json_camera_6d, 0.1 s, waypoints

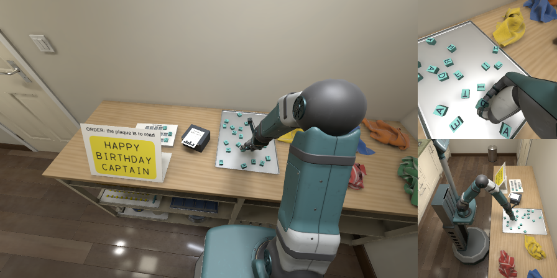R 183 50 860, -58 34 74, 81 15 57, 7, tips 16 31 124, 16 61 125, 7 44 63. Base. Camera 747, 0 -64 -77
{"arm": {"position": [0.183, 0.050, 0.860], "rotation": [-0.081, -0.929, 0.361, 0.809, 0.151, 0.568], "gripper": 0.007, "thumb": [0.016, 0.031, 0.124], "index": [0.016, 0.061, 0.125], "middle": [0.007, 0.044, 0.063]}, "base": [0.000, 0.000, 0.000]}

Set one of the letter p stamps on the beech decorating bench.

{"arm": {"position": [0.055, 0.103, 0.820], "rotation": [0.168, -0.849, 0.502, 0.762, 0.435, 0.480], "gripper": 0.000, "thumb": [0.016, 0.041, 0.121], "index": [0.017, 0.051, 0.122], "middle": [0.007, 0.045, 0.062]}, "base": [0.001, 0.000, 0.000]}
